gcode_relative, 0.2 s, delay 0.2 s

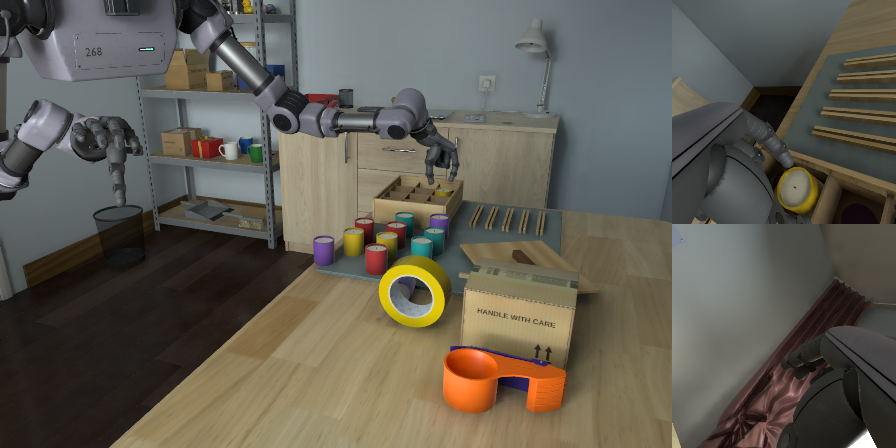R 475 -244 295, 80 -29 -53, 53 -8 84, 96, tips 15 -12 123, 26 105 124, 5 106 125, -16 106 122, -40 102 103. L 529 612 108, 1 -1 -100, -32 -95 0, 29, tips 15 -16 124, 23 -76 125, 5 -44 67, -12 -42 59, -28 -39 53. Base. Camera 1226 -632 496, -61 71 -35, 76 65 -2

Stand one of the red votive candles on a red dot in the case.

T2 G91 G1 X6.2 Y-41.7 Z-2.2 A0.0 B0.0 C0.0 S28.3
T2 M100 (middle) 0.0 -0.7 1.2
T2 M100 (ring) 0.0 0.2 1.0
T2 M100 (little) 0.1 0.2 1.1
